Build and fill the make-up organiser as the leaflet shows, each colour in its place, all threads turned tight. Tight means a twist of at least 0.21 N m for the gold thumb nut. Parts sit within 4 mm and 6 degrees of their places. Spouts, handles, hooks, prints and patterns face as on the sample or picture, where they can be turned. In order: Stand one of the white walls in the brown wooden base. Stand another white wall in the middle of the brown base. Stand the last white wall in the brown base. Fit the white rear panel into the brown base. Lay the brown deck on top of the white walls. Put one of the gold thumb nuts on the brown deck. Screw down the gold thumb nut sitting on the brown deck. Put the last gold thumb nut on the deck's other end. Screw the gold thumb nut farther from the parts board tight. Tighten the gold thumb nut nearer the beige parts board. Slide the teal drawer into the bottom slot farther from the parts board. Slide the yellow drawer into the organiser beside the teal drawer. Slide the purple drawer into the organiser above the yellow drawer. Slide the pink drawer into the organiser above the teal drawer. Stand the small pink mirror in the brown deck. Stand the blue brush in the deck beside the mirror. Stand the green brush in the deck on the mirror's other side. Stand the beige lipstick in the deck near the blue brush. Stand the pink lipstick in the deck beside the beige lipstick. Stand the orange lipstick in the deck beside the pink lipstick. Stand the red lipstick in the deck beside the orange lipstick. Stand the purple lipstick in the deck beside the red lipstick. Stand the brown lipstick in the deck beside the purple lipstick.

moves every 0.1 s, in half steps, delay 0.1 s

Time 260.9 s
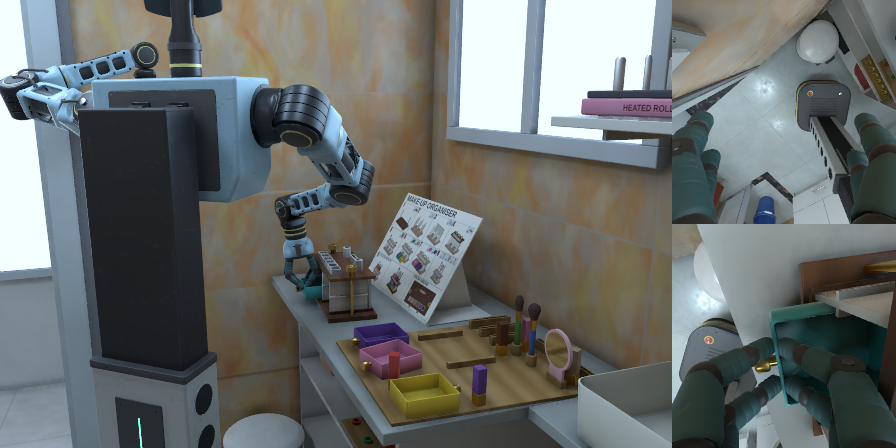C513 R477627642515599501598485510000t518486630i519502628m481507628r481492629e509547582 L376528647500600500594500465112t519566631i519434631m481434631r481566631e316498606

R496496498508490479500t500497500i500502500m500503500r500497500
R493494497505490478500t500496501i500503500m500504500r500496500
R491490496504488476500t500496501
R491482496502488477500t500501500
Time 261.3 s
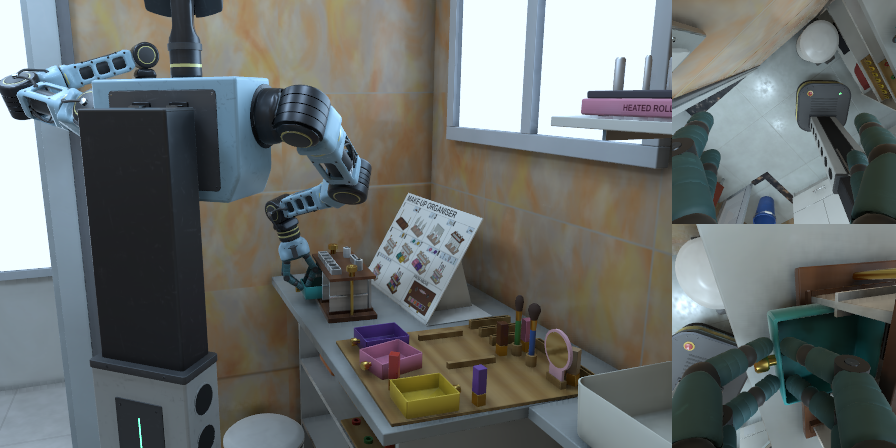C513 R476626642526596506595473514006t518483630i519505629m481510629r481488629e508547583 L376528647500600500594500465112t519566631i519434631m481434631r481566631e316498606

R492474495502490480500
R493472493500494486500
R492474491501496490500t500499500i500510501m500504501r500497501
R495482492t500498501i500512502m500506502r500495502
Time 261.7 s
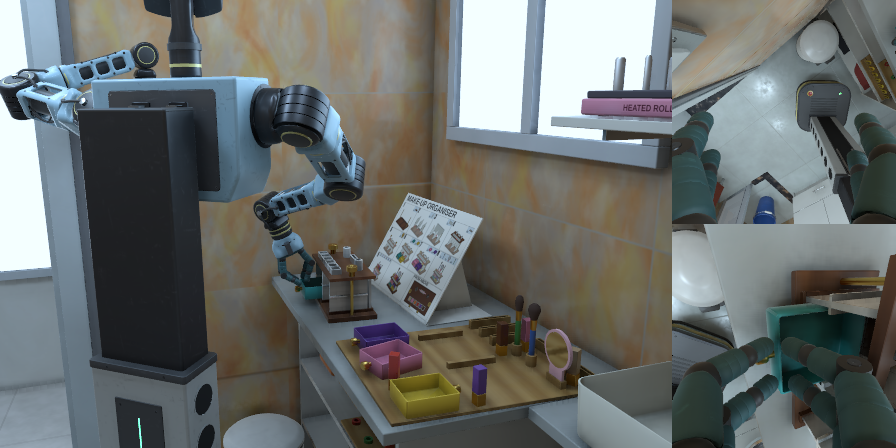C513 R475622642536593509591463519006t518484630i519506629m481511629r481487629e505545585 L376528647500600500594500465112t519566631i519434631m481434631r481566631e316498606

Rt500497501m500506502
Ri500506501r500496501
Ri500504501m500503501
hold
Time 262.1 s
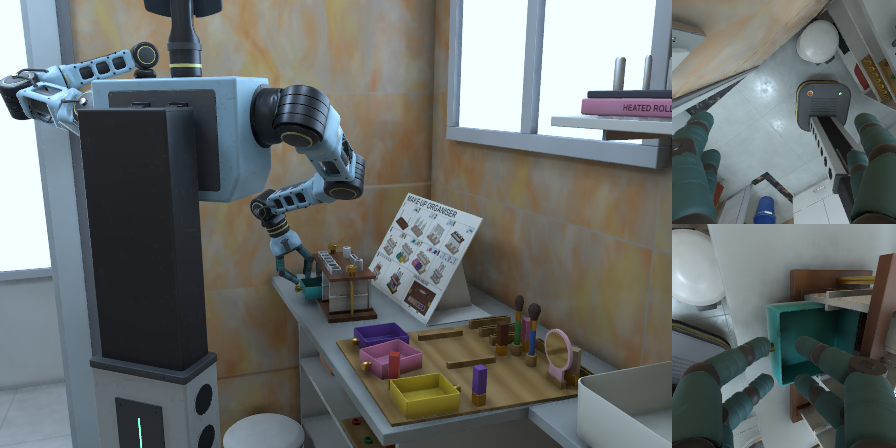C513 R475621641538592509590461520020t518482631i519518631m481517631r481482631e505545585 L376528647500600500594500465112t519566631i519434631m481434631r481566631e316498606

hold
R491502494t500504500i500495500m500496500r500504500
R482506490498500501500
R469512482t500504500i500494500m500495500r500504500
R462518474i500499500m500498500
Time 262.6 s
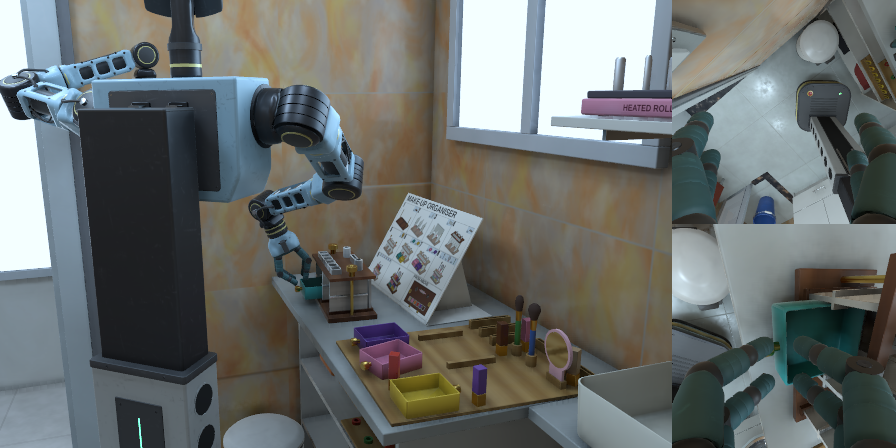C513 R473622641538592508590461520014t518485631i519515631m481515631r481484631e504545586 L376528647500600500594500465112t519566631i519434631m481434631r481566631e316498606

R462526470t500503499i500495498m500495498r500505498
R465534470499500503500t500502500i500499500m500498500r500502500
R478538476t500503499i500494498m500495498r500505498
R490536485t500506498i500489496m500490497r500509497
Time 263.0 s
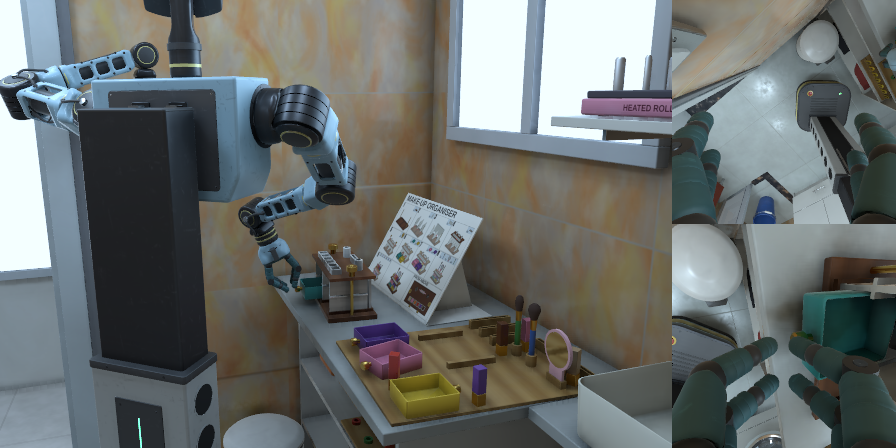C513 R466626636537592508590462520008t518488630i519512630m481512630r481488630e500547585 L376528647500600500594500465112t519566631i519434631m481434631r481566631e316498606

R507526493t500501500i500499500m500499500r500501500
R523514499t500503499i500495498m500495498r500505498
R539506506t500497501i500506502m500505502r500496502
R550500508t500498501r500496502
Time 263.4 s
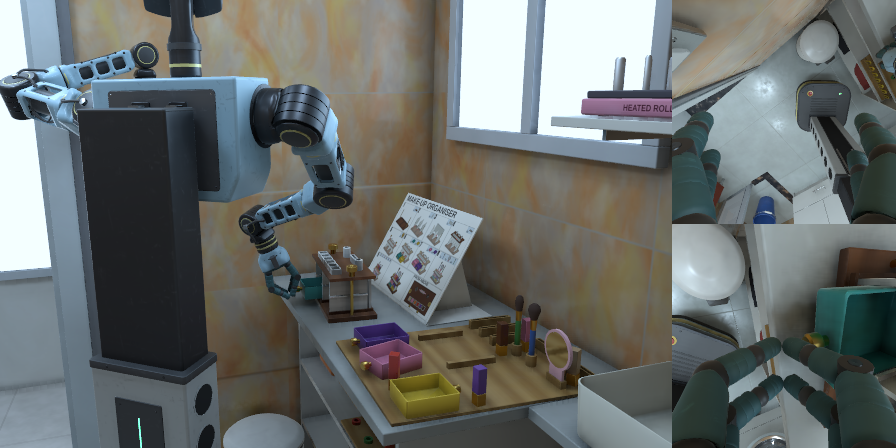C513 R467631635537593508590462520000t518491630i519506629m481507629r481492629e499549584 L376528647500600500594500465112t519566631i519434631m481434631r481566631e316498606

R553498509i500506502m500505502
R550498508t500499501
R538500507i500502501
R524500504
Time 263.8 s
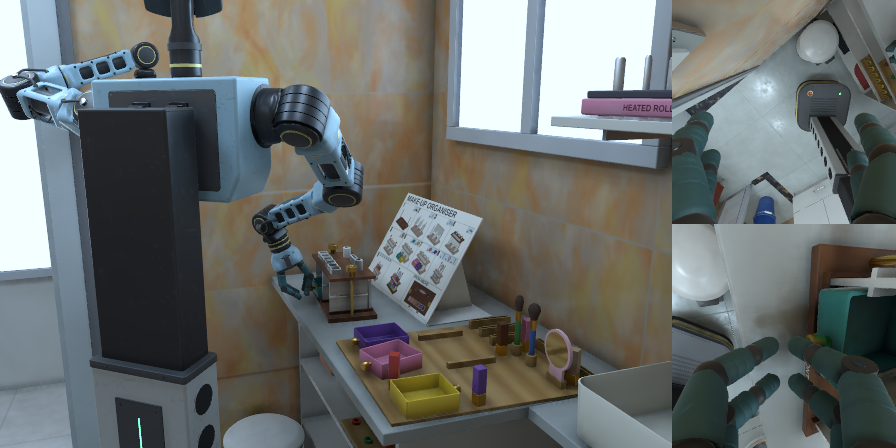C513 R476631637537593508591463520007t518488631i519511630m481512631r481488631e504548583 L376528647500600500594500465112t519566631i519434631m481434631r481566631e316498606

hold
R506498498
hold
hold
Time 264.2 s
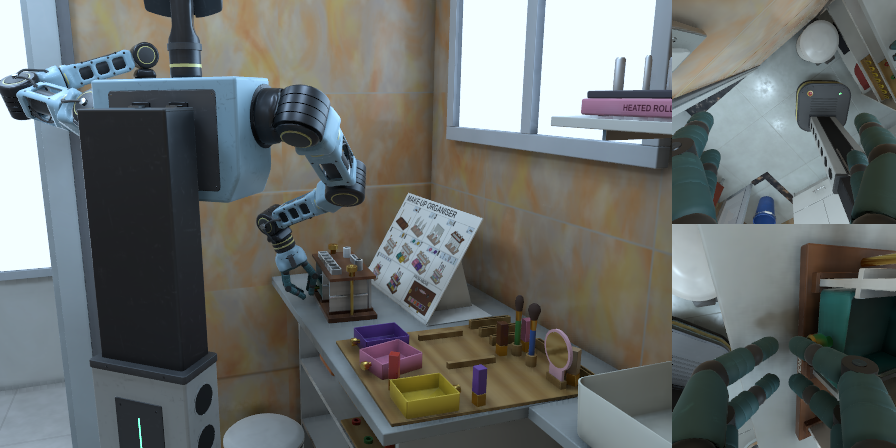C513 R478631638537593508591463520008t518488631i519512631m481512631r481488631e506548583 L376528647500600500594500465112t519566631i519434631m481434631r481566631e316498606

hold
R491500494501502502500
R483498485501508502500
R480498461502522503500
R483498432500538504500
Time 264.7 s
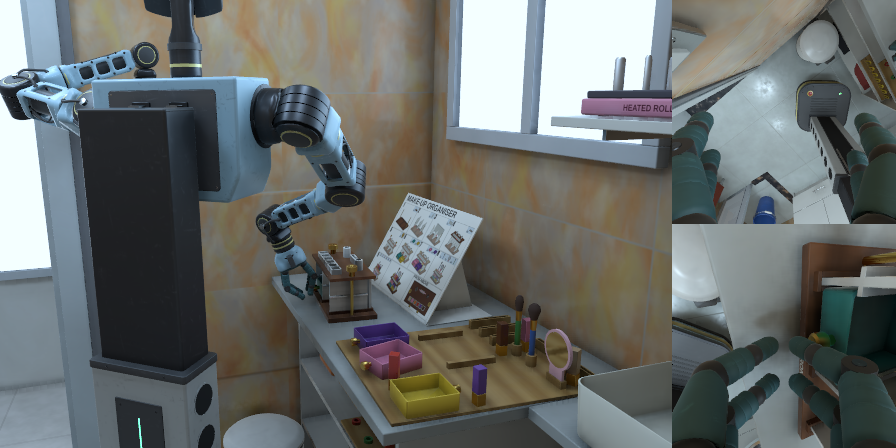C513 R477631637536593508591463519008t518488631i519512631m481512631r481488631e506548583 L376528647500600500594500465112t519566631i519434631m481434631r481566631e316498606

R491498397503556508500e538528459
R500498370504572510500e557534440
R516494350505582511500e573534421
R534490344505588508500e585526406
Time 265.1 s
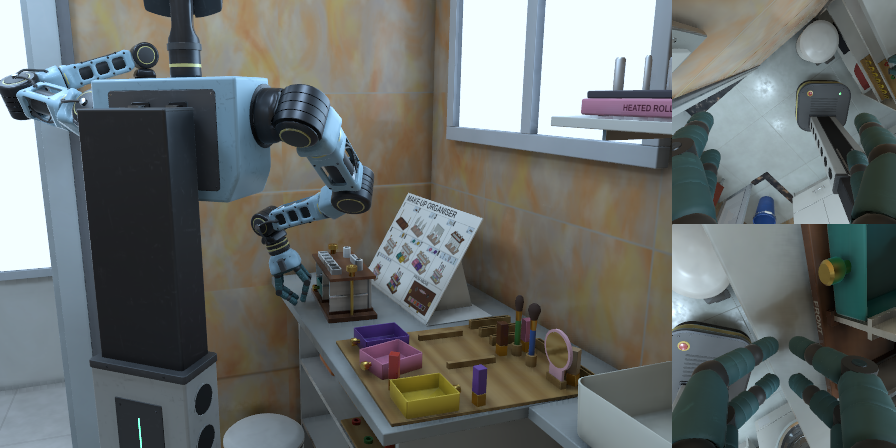C513 R474631623533594499594467492008t518488631i519512631m481512631r481488631e512552577 L376529647500600500594500465112t519566631i519434631m481434631r481566631e316498606

R556484349507588507500
R574478359507590507500
R593472370509590506500
R607466378508590505500
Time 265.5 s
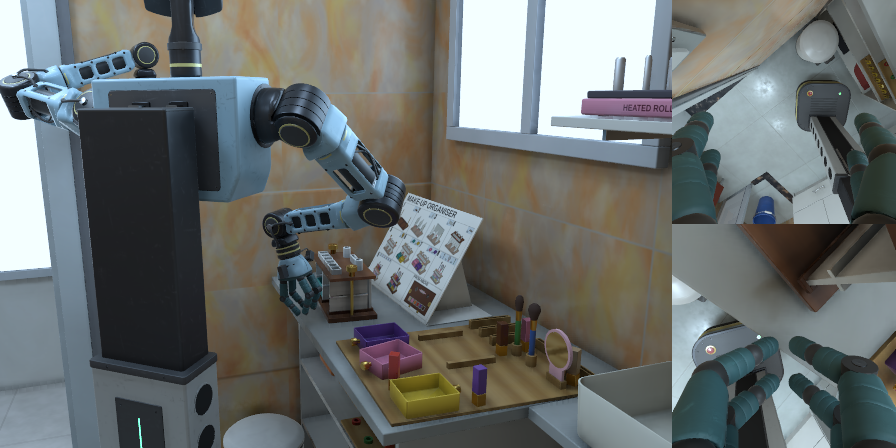C513 R481628597525596489579474445008t518488631i519512631m481512631r481488631e527555559 L376528647500600500594500465112t519566631i519434631m481434631r481566631e316498606

R616466384508590502500
R617468386510590501500
R616472384510590501500
R613476379511590498500
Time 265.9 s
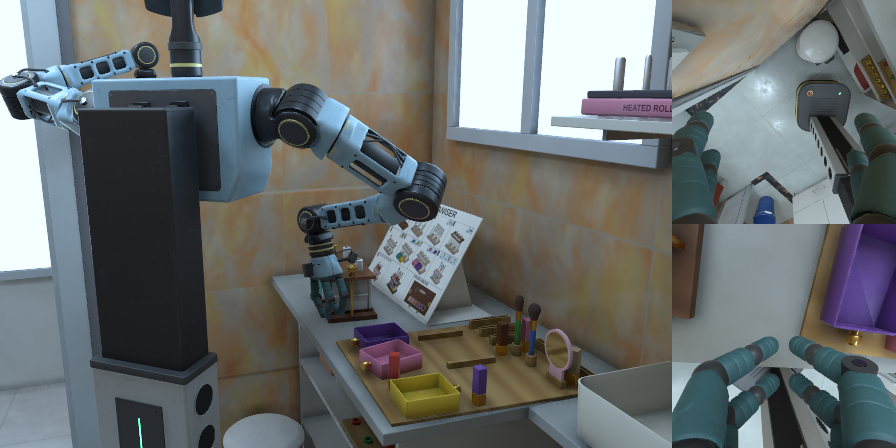C513 R499623577515598485541480411008t518488631i519512631m481512631r481488631e544545535 L376528647500600500594500465112t519566631i519434631m481434631r481566631e316498606

R608482375510590496500
R601488372508588495500
R597492370507588493500
R594494367507588493500
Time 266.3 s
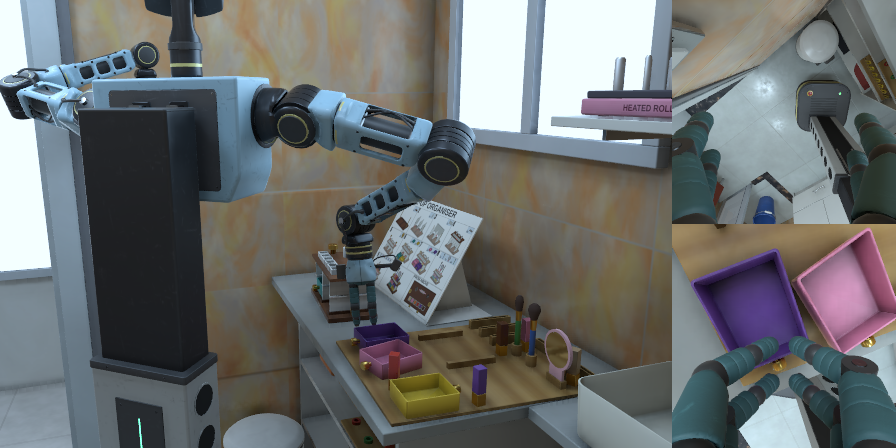C513 R518620556508599485490486402008t518488631i519512631m481512631r481488631e551522514 L376528647500600500594500465112t519566631i519434631m481434631r481566631e316498606

R591498364506588491500
R588500362506588491500
R588504362505588490500e475422468
R584504364504588488500e477442474
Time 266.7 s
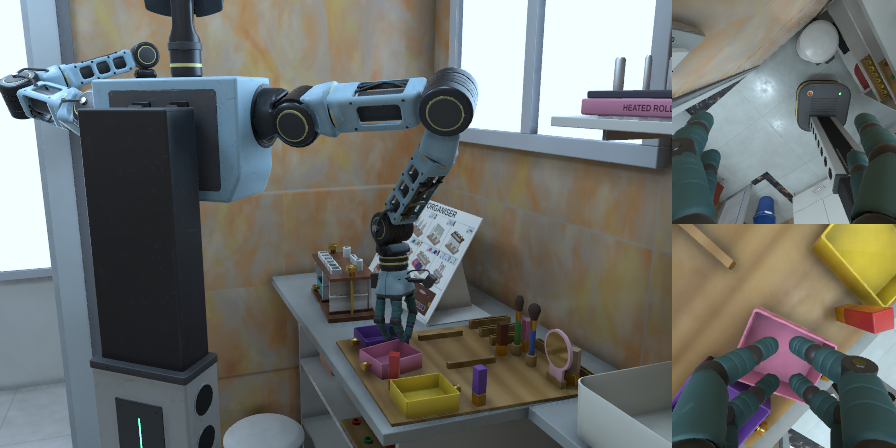C513 R533620534505599486441492420008t518488631i519512631m481512631r481488631e548500504 L376528647500600500594500465112t519566631i519434631m481434631r481566631e316498606

R579506374502582489500e482462478
R569508388501572490500
R551510416500552493500
R533510444498536494500
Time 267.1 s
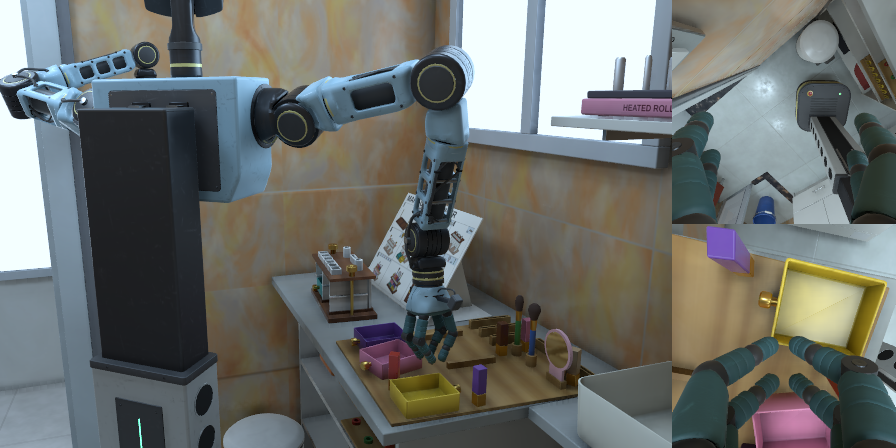C513 R547621512504599487410498457008t518488631i519512631m481512631r481488631e545492501 L376528647500600500594500465112t519566631i519434631m481434631r481566631e316497606

R517506470
R507504489499508498500
hold
hold
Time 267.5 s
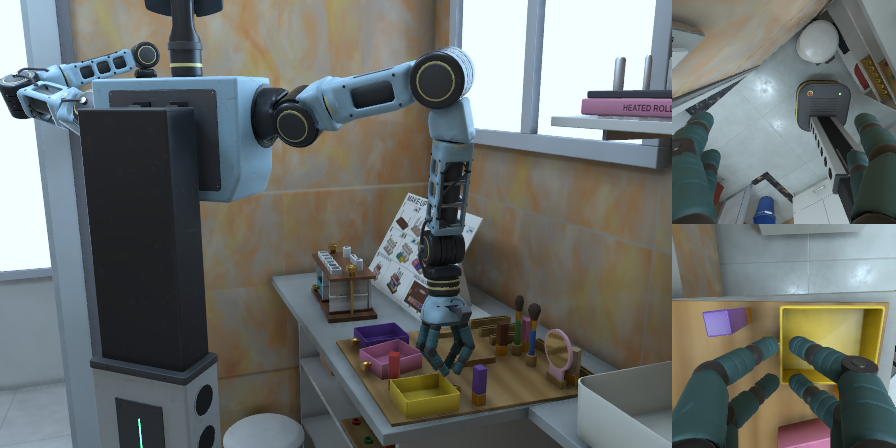C513 R551622505504599486404500472008t518488631i519512631m481512631r481488631e545493500 L376528647500600500594500465112t519566631i519434631m481434631r481566631e316497606

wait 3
R496500500
hold
R496500500
hold
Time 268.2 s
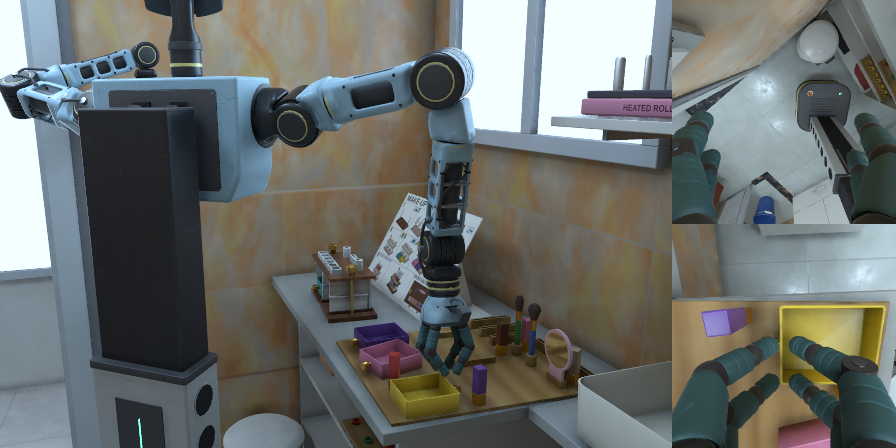C513 R551622505504599485404500472008t518488631i519512631m481512631r481488631e545493500 L376528647500600500594500465112t519566631i519434631m481434631r481566631e316497606

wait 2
R503504498t500497500i500503500m500503500r500497500
R506508498499500498500
R506518498t500498500r500498500
R502526499i500501500
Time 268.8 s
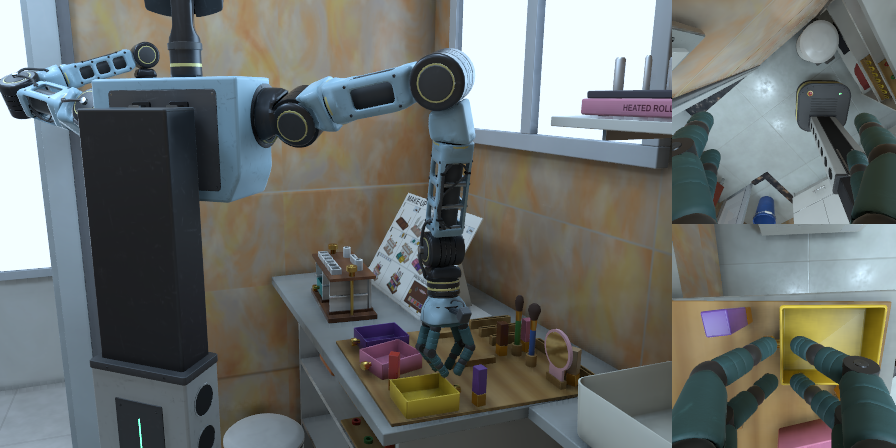C513 R552623505504599485404500472012t518486631i519514631m481514631r481486631e545494500 L376528647500600500594500465112t519566631i519434631m481434631r481566631e316497606

R501530497
R499530498
R500524500
R500518500
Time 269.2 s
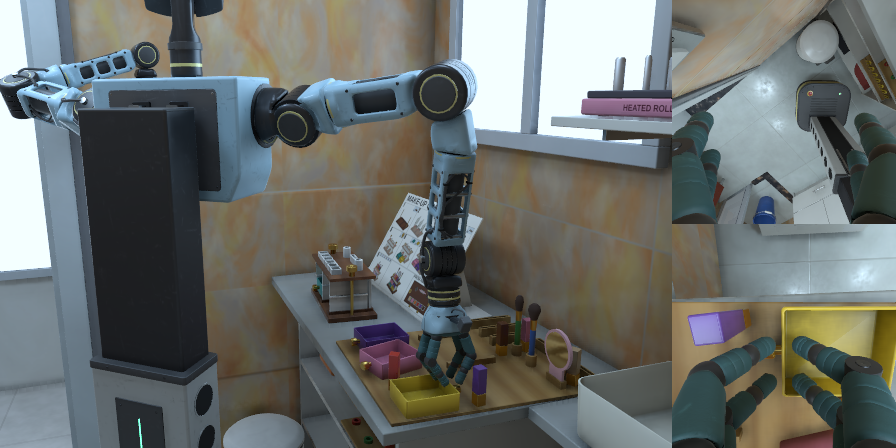C513 R552628505505599485404500472013t518485631i519515631m481515631r481486631e546498501 L376528647500600500594500465112t519566631i519434631m481434631r481566631e316497606

R499508498
hold
hold
R499500498
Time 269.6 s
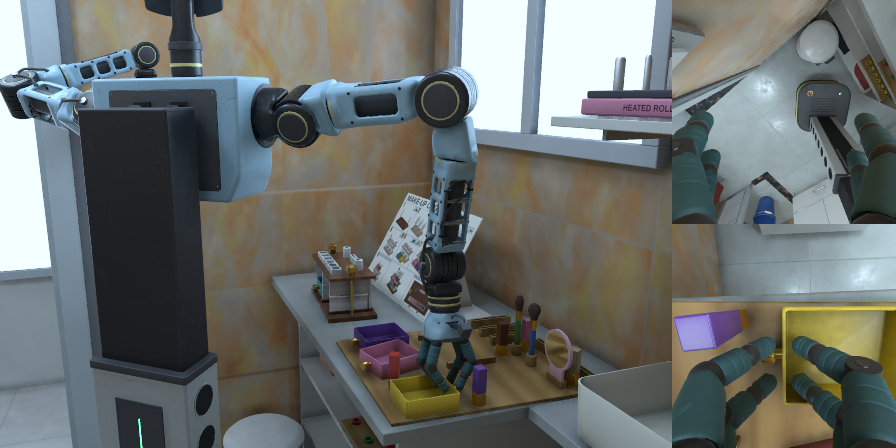C513 R552630505505599485404500472013t518485631i519515631m481515631r481486631e547500502 L376528647500600500594500465112t519566631i519434631m481434631r481566631e316497606

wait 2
Rt500505500i500495500m500496500r500504500
hold
Rt500505500i500495500m500496500r500505500
Rt500505500i500495500m500495500r500505500
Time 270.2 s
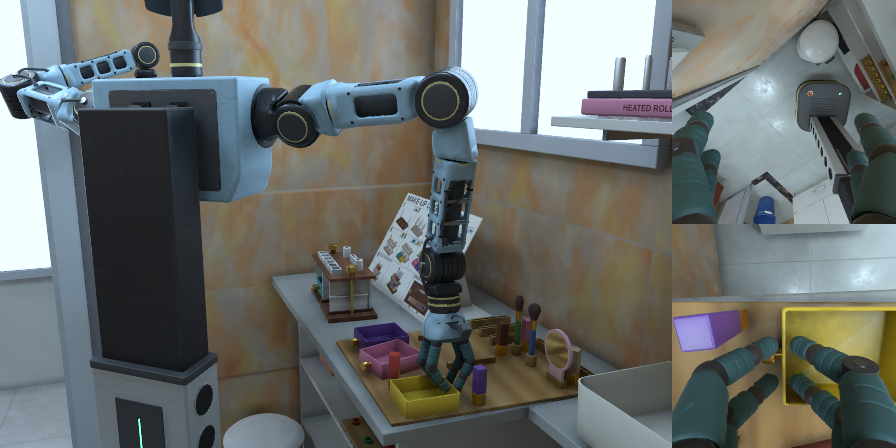C513 R552630505505599485404500472007t518489631i519512631m481512631r481488631e547500502 L376528647500600500594500465112t519566631i519434631m481434631r481566631e316497606

Rt500505500i500495500r500505500
Rt500503500i500495500m500495500r500505500
Ri500498499m500499499r500501499
Rt500512493i500482490m500483491r500517491
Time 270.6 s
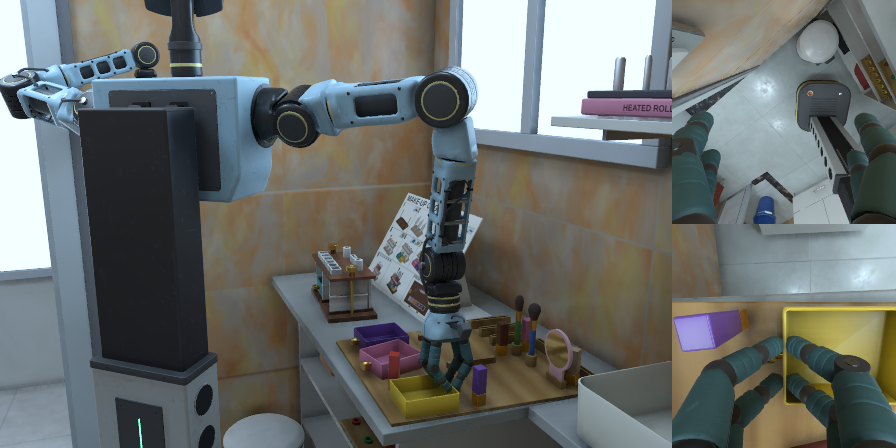C513 R552630505505599485404500472000t518492632i519509632m481509631r481492632e547500502 L376528647500600500594500465112t519566631i519434631m481434631r481566631e316497606

Rt500523486i500467477m500468478r500531478
Rt500529479i500459465m500461467r500539467
Rt500528480i500460466m500462468r500538468
Rt500527481m500462469
Rr500537469
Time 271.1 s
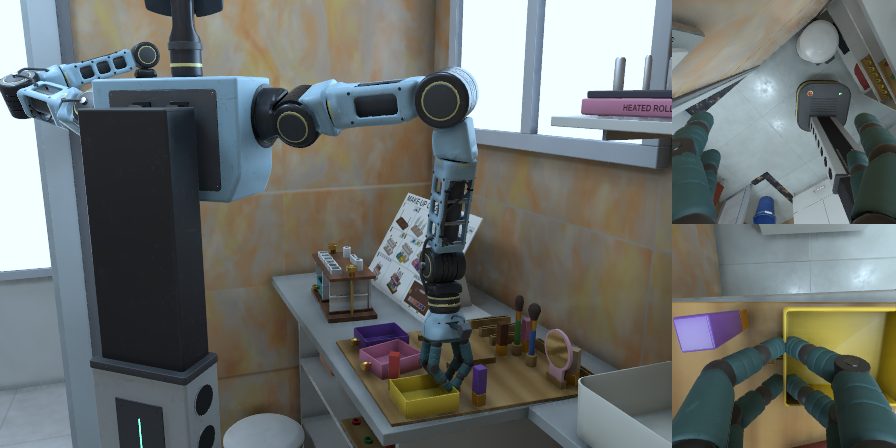C513 R552630505505599485404500472000t518495630i519507631m481507630r481494630e547500502 L376528647500600500594500465112t519566631i519434631m481434631r481566631e316497606

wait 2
R499486498
R497468499
R498436501
R499408506
R500382519
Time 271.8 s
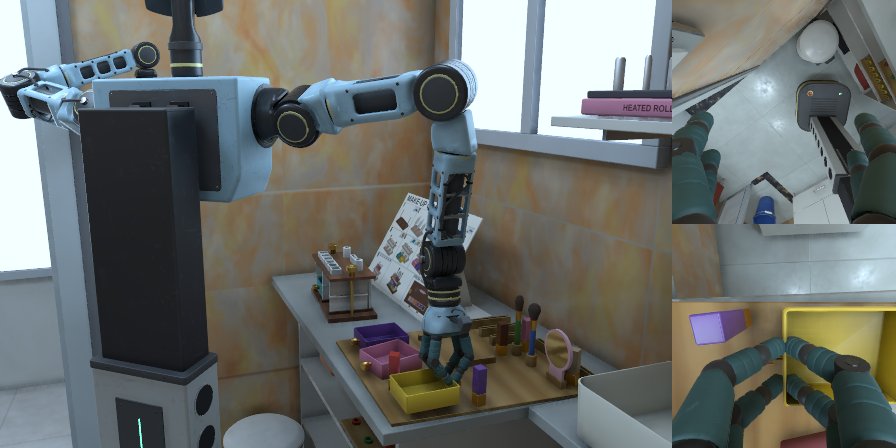C513 R552626505505599485404500472000t518495630i519507631m481507630r481494630e546496501 L377528647500600500594500465112t519566631i519434631m481434631r481566631e316497606

R503370534
R504384554
R507410574
R509452596
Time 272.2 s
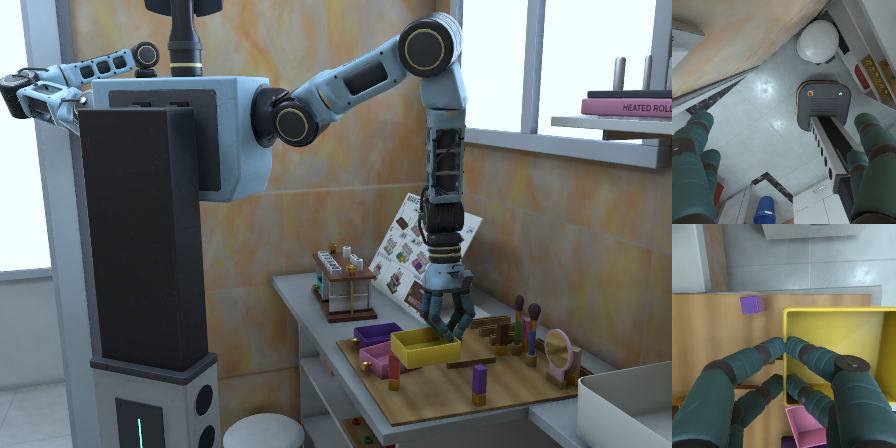C513 R553605510505599485404501472000t518495630i519507631m481507630r481494630e539478501 L376528647500600500594500465112t519566631i519434631m481434631r481566631e316497606

R510486617
R503516633
R491532643
R468540643503498501500
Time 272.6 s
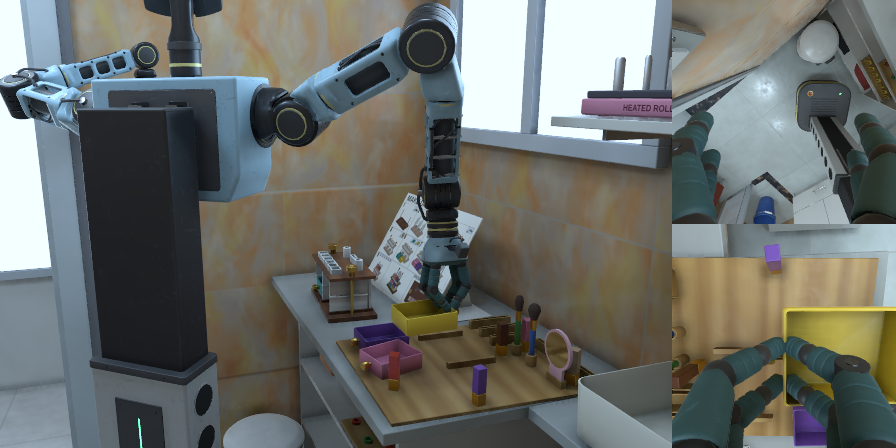C513 R554600528505599484404500472000t518495630i519507631m481507630r481494630e540479503 L376528647500600500594500465112t519566631i519434631m481434631r481566631e316497606

R445538637502492499500
R425532621502466499500
R414526604502438499500
R406522588503418501500
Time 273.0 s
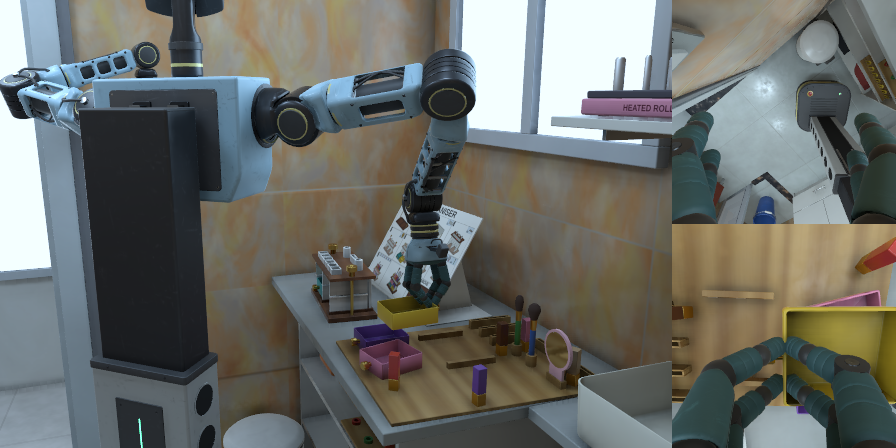C513 R547607552505599484406500466000t518495630i519507631m481507630r481494630e549498507 L377528647500600500594500465112t519566631i519434631m481434631r481566631e316498606

R401520579503410501500
R398518571500410500500
R396518568500410500500
R394516565500408500500
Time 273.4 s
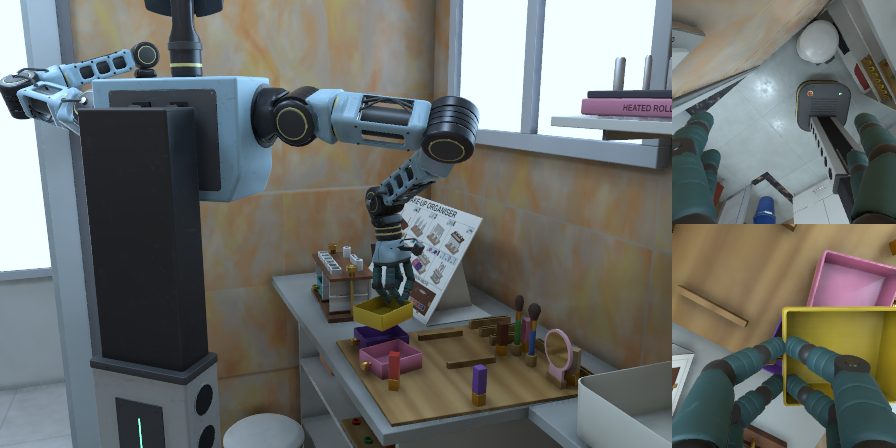C513 R531611567512599489434500425000t518495630i519507631m481507630r481494630e551517512 L376528647500600500594500465112t519566631i519434631m481434631r481566631e316498606

R392516561501408502500
R390516558501408502500
R389518553500410500500
R388518552500410500500
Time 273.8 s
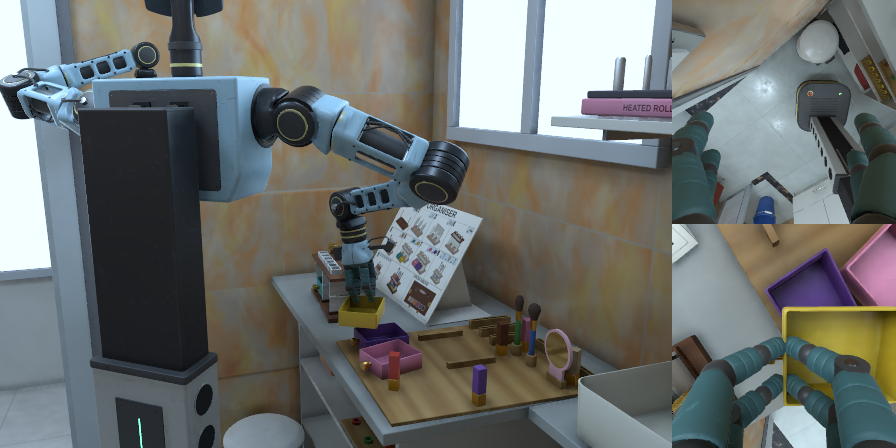C513 R513614578516599496482499402000t518495630i519507631m481507630r481494630e547537520 L376528647500600500594500465112t519566631i519434631m481434631r481566631e316498606

R387518550500408500500t500526482i500460465
R387518550501408502500
R388518547501408502500
R387518546501408502500
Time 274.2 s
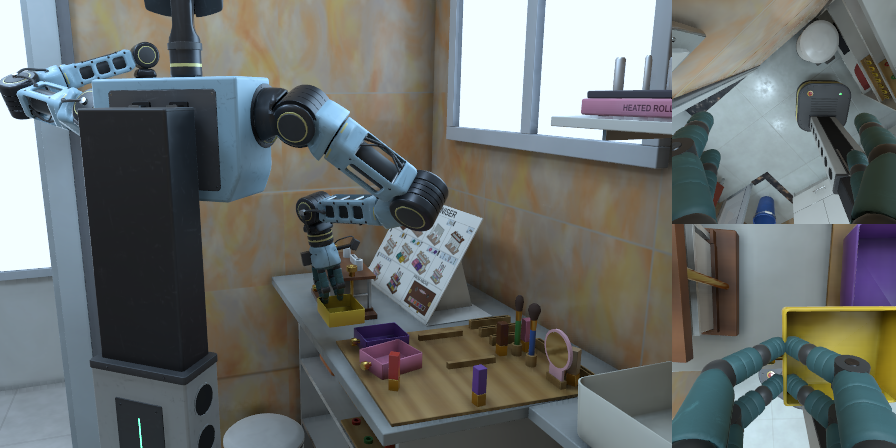C513 R494617587516599504536498407000t518495630i519507631m481507630r481494630e539551532 L376528647500600500594500465112t519566631i519434631m481434631r481566631e316498606

R387518543500408500500
R389518545500408500500
R390520546501410502500
R394520550501412502500
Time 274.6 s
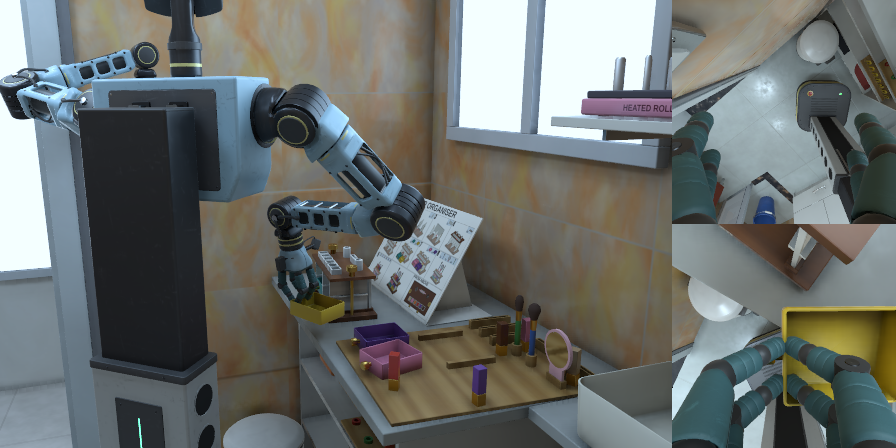C513 R475621596511599511579498439000t518495630i519507631m481507630r481494630e531558545 L376528647500600500594500465112t519566631i519434631m481434631r481566631e316498606

R406520553501416502500
R433518554500428500500
R464516551501440502500
R504512544499446503500
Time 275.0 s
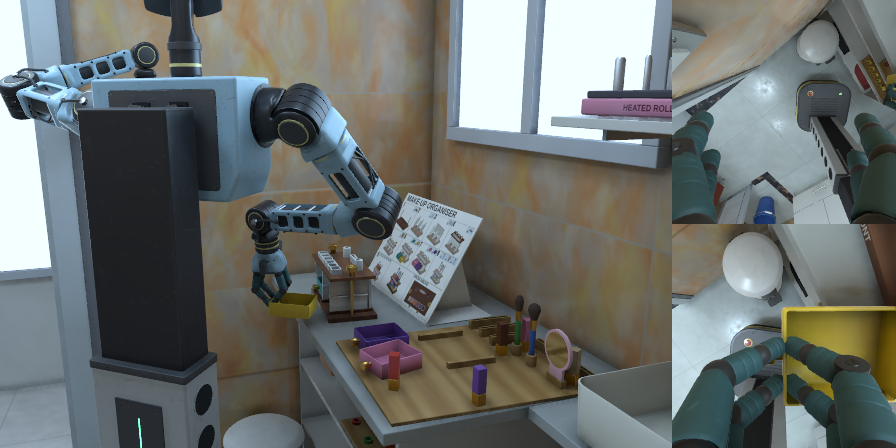C513 R458625605505599515599498484000t518495630i519507631m481507630r481494630e521560558 L376528647500600500594500465112t519566631i519434631m481434631r481566631e316498606

R535508537499450503500
R548502527501458502500
R543500515501468502500
R525498506
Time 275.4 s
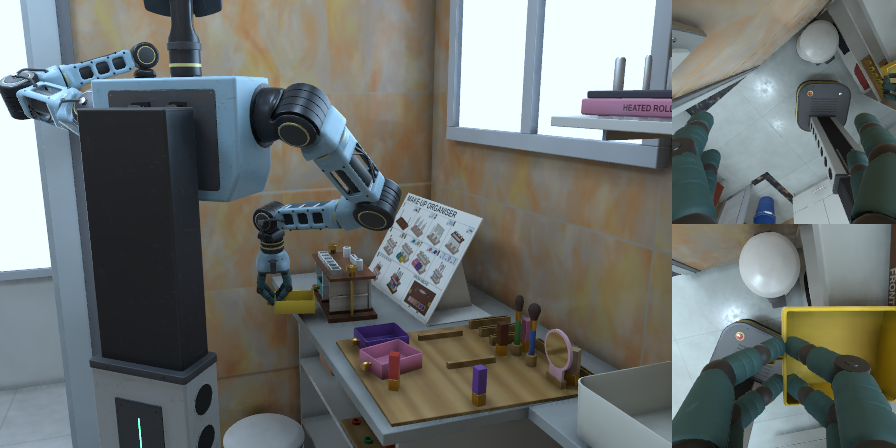C513 R461626613499599516599498514000t518495630i519507631m481507630r481494630e524556562 L376528647500600500594500465112t519566631i519434631m481434631r481566631e316498606

hold
hold
hold
hold
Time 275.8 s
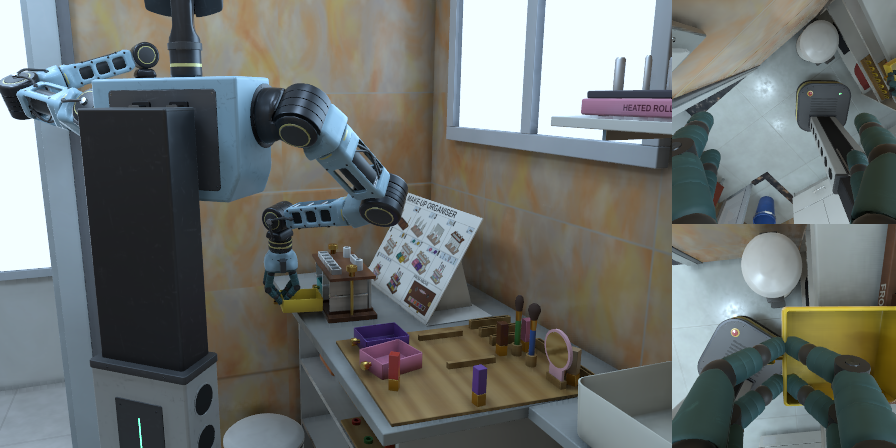C513 R464626614497599516598499522000t518495630i519507631m481507630r481494630e526554562 L376528647500600500594500465112t519566631i519434631m481434631r481566631e316498606

hold
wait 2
R504500495
hold
hold
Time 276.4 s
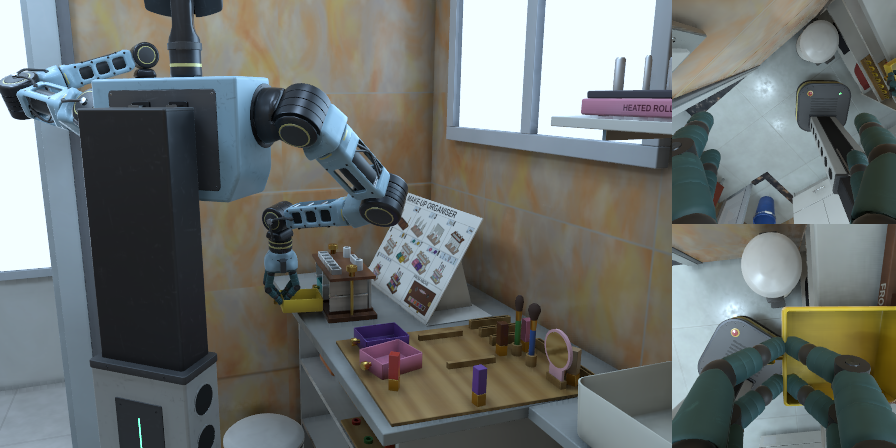C513 R464626614497599516598499522000t518495630i519507631m481507630r481494630e526554562 L376528647500600500594500465112t519566631i519434631m481434631r481566631e316498606

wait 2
R502498499501500497500
R504498500501500494500
R508498502502500492500
R511498502t500525483i500460464
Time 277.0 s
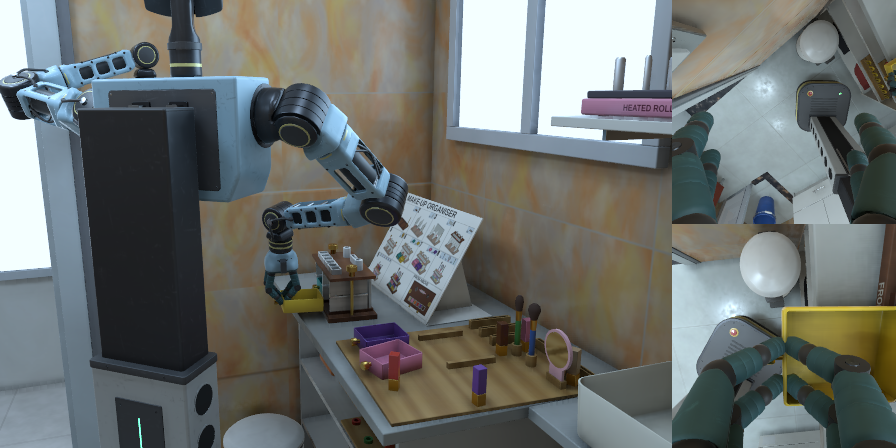C513 R465626613499599516598498522000t518495630i519507631m481507630r481494630e526554562 L376528647500600500594500465112t519566631i519434631m481434631r481566631e316498606

R513498501
R513498501
R514498500
R515498502
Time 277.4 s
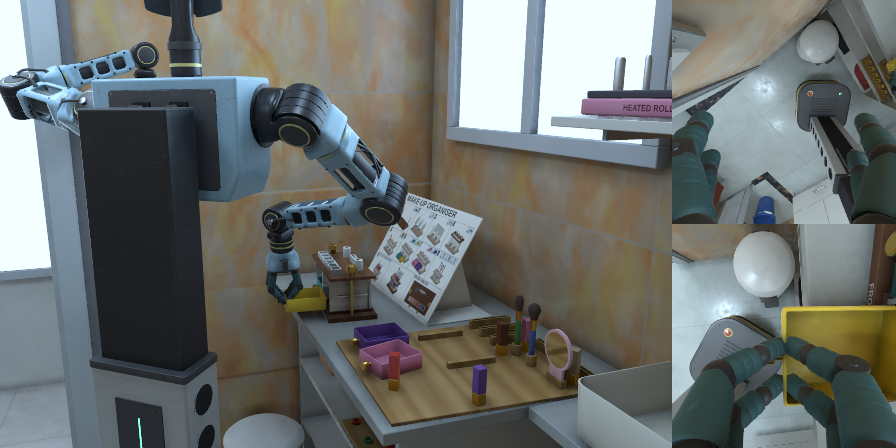C513 R466626614501599516597495522000t518495630i519507631m481507630r481494630e526554562 L376528647500600500594500465112t519566631i519434631m481434631r481566631e316498606

R515500502
R514500500
R501498497
hold
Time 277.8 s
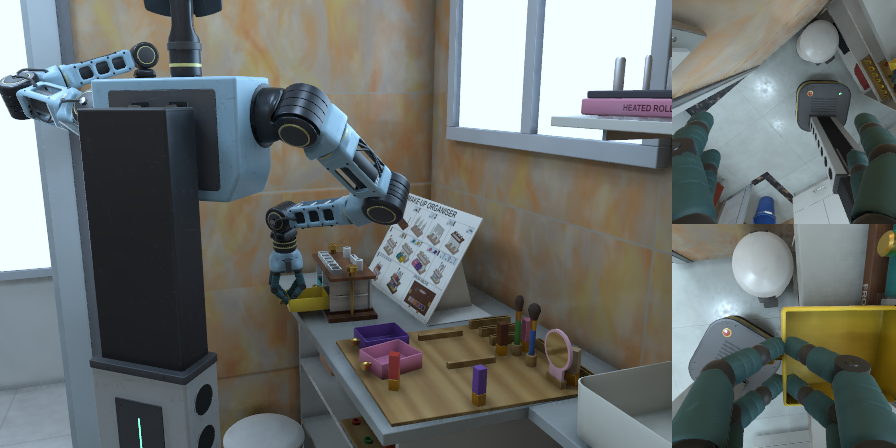C513 R468626614501599516597495522000t518494630i519506630m481506630r481494630e527553561 L376528647500600500594500465112t519566631i519434631m481434631r481566631e316498606

hold
hold
hold
hold
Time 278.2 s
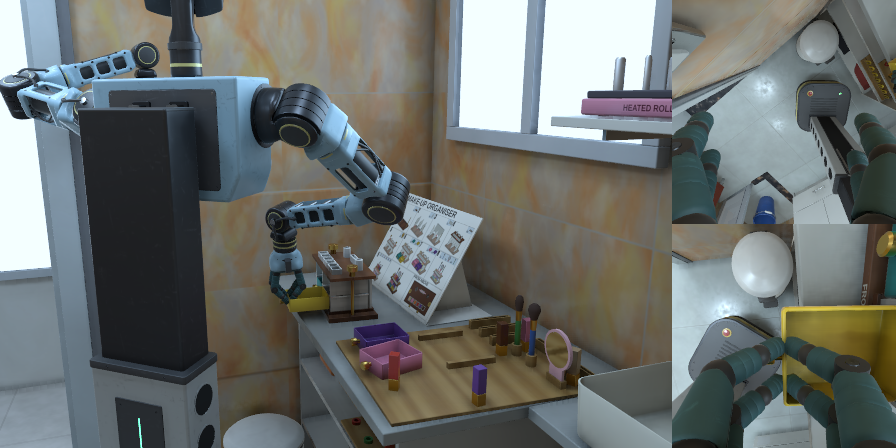C513 R468626615501599516597495522000t518494630i519506630m481506630r481494630e527553561 L376528647500600500594500465112t519566631i519434631m481434631r481566631e316498606

hold
R499500498498500501500
R501500497498502504500
R503500498
